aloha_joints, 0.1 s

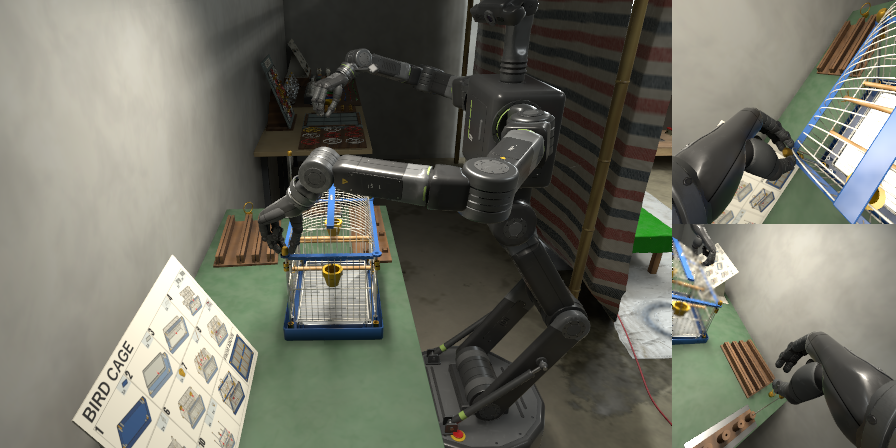R joints 83 75 -65 105 104 -51 -13, 492 -291 375, 26 22 -94, 72 60 35, 17, tips 15 31 124, 24 63 125, 7 63 125, -10 41 65, -21 39 60. L joints 84 62 -80 79 93 -58 -11, 567 377 244, 0 0 -100, -90 43 0, 12, tips 15 -30 124, 24 -56 126, 6 -58 126, -10 -40 66, -22 -39 59. Torso joints 373. Base. Camera 443 1301 752, 1 -90 -44, -100 0 -2
[1.466, 1.075, -1.392, 1.371, 1.617, -1.007, -0.189, 0.12, 0.015, -0.030, 0.124, 0.024, -0.056, 0.126, 0.006, -0.058, 0.126, -0.010, -0.040, 0.066, -0.022, -0.039, 0.059, 1.449, 1.309, -1.143, 1.828, 1.815, -0.893, -0.220, 0.18, 0.015, 0.031, 0.124, 0.024, 0.063, 0.125, 0.007, 0.063, 0.125, -0.010, 0.041, 0.065, -0.021, 0.039, 0.060, 0.373, 0.000, 0.000, 0.000]

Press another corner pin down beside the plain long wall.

[1.466, 1.076, -1.392, 1.371, 1.617, -1.007, -0.188, 0.11, 0.015, -0.030, 0.124, 0.024, -0.051, 0.126, 0.006, -0.059, 0.126, -0.010, -0.040, 0.065, -0.021, -0.039, 0.059, 1.449, 1.310, -1.143, 1.828, 1.815, -0.893, -0.220, 0.18, 0.015, 0.031, 0.124, 0.024, 0.063, 0.125, 0.007, 0.063, 0.125, -0.010, 0.041, 0.065, -0.021, 0.039, 0.059, 0.373, 0.000, 0.000, 0.000]
